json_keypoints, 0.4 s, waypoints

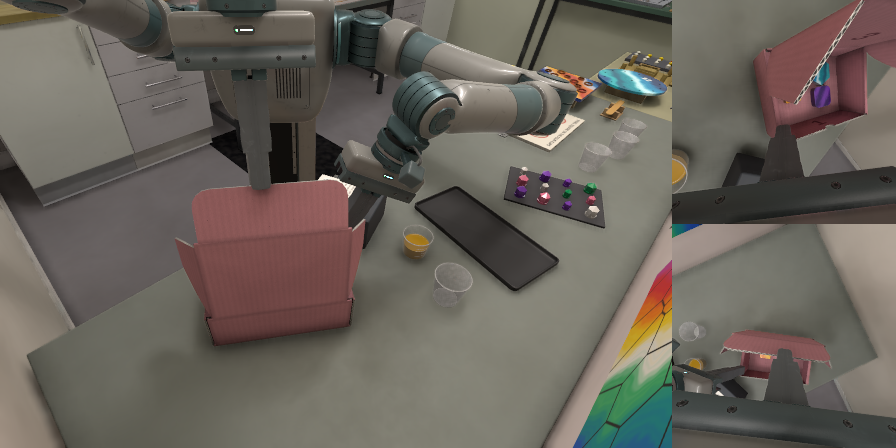R 684 26 288, 22 3 -97, 12 -99 0, 0. L 585 131 88, 6 -43 -90, 11 -89 43, 0. Base. Camera 1047 75 550, -73 8 -68, 7 100 5
{"right": {"points": [657.2, 21.9, 404.7, 683.0, 35.6, 287.9, 685.4, 15.7, 287.8]}, "left": {"points": [577.4, 182.9, 196.3, 586.0, 122.5, 92.5, 583.9, 140.4, 83.8]}, "base": [0.0, 0.0, 0.000]}

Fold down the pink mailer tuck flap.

{"right": {"points": [632.4, 19.0, 334.7, 656.0, 32.1, 217.3, 658.4, 12.3, 217.3]}, "left": {"points": [579.4, 182.2, 187.1, 586.9, 122.4, 82.8, 584.6, 140.7, 74.1]}, "base": [-0.1, 0.0, 0.000]}
